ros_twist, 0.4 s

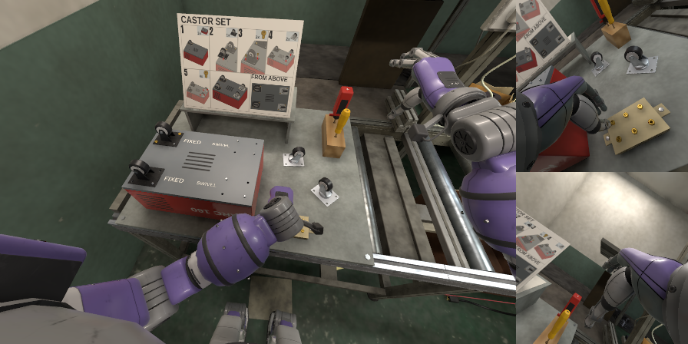R 549 -239 373, 70 12 -71, 70 13 71, 96, tips 15 -12 123, 21 106 124, 4 106 125, -13 107 122. L 349 -26 65, 0 0 -100, -100 -1 0, 18, tips 15 -30 125, 21 -63 125, 4 -63 125, -12 -63 122. Base. Head 9 55. Camera 90 11 632, 57 9 -82, 15 -99 0

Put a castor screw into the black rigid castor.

right_twist: {linear: {x: 0.000, y: 0.000, z: 0.000}, angular: {x: 0.00, y: 0.00, z: 0.00}}
right_gripper: {position: 0.096}
right_thumb: {thumb_x: 0.000, thumb_y: 0.000, thumb_z: 0.000}
right_index: {index_x: 0.000, index_y: 0.000, index_z: 0.000}
right_middle: {middle_x: 0.000, middle_y: 0.000, middle_z: 0.000}
right_ring: {ring_x: 0.000, ring_y: 0.000, ring_z: 0.000}
left_twist: {linear: {x: -0.001, y: -0.001, z: -0.007}, angular: {x: 0.00, y: 0.00, z: 0.00}}
left_gripper: {position: 0.018}
left_thumb: {thumb_x: 0.000, thumb_y: 0.000, thumb_z: 0.000}
left_index: {index_x: 0.000, index_y: 0.000, index_z: 0.000}
left_middle: {middle_x: 0.000, middle_y: 0.000, middle_z: 0.000}
left_ring: {ring_x: 0.000, ring_y: 0.000, ring_z: 0.000}
cmd_vel: {linear: {x: 0.000, y: 0.000}, angular: {z: 0.000}}
head: {pan: 0.00, tilt: 0.00}
